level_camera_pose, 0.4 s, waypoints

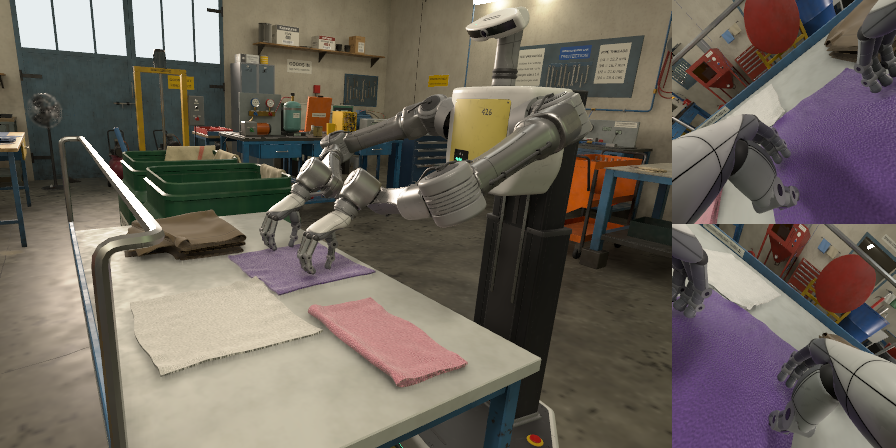R -140 404 1233, -2 100 -1, -83 -2 -55, 43, tips 14 21 134, 25 80 135, 6 80 135, -11 81 132. L -30 404 1070, -2 100 -2, 83 3 55, 42, tips 14 -22 134, 25 -80 135, 6 -80 135, -11 -81 131. Base. Camera 1236, 1 26 96, 100 -4 0
R465601558498600499417498445043t500500500i500500500m500500500r500500500 L493601517498600498583503555042t500500500i500500500m500500500r500500500 B500500500

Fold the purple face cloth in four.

R466603558497600499417497445043 L493604517497600498583503555042
